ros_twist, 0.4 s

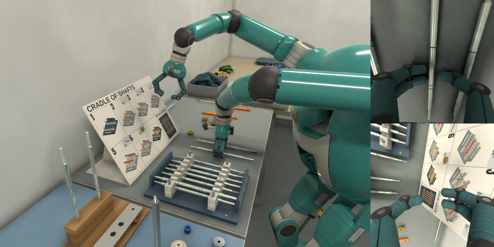R 584 -268 224, 29 -1 -96, 92 -27 28, 31, tips 0 -24 129, 12 23 131, -12 24 130. L 371 -175 -1, -1 0 -100, -52 -86 0, 20, tips 0 19 129, 12 -18 130, -12 -18 130. Base. Camera 652 652 554, -14 -89 -43, -99 15 1

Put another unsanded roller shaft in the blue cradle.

right_twist: {linear: {x: 0.000, y: 0.000, z: 0.000}, angular: {x: 0.00, y: 0.00, z: 0.00}}
right_gripper: {position: 0.031}
right_thumb: {thumb_x: 0.000, thumb_y: 0.000, thumb_z: 0.000}
right_index: {index_x: 0.000, index_y: 0.000, index_z: 0.000}
right_middle: {middle_x: 0.000, middle_y: 0.000, middle_z: 0.000}
left_twist: {linear: {x: 0.000, y: 0.000, z: 0.000}, angular: {x: 0.00, y: 0.00, z: 0.00}}
left_gripper: {position: 0.010}
left_thumb: {thumb_x: 0.000, thumb_y: -0.012, thumb_z: -0.002}
left_index: {index_x: 0.000, index_y: 0.011, index_z: 0.000}
left_middle: {middle_x: 0.000, middle_y: 0.016, middle_z: 0.000}
cmd_vel: {linear: {x: 0.000, y: 0.000}, angular: {z: 0.000}}
